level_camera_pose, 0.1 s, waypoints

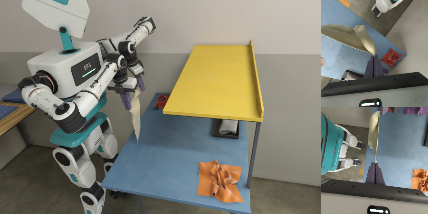R -204 561 944, 2 98 22, 96 4 -28, 2. L -148 561 1138, 17 96 24, -47 -13 87, 3. Base. Camera 841, -4 52 85, 100 9 0
R449640486502598522596504472002 L463640534517596524453487587003 B500500500

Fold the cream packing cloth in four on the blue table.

R449640486505598520596501472000 L463640534518597515477489597000
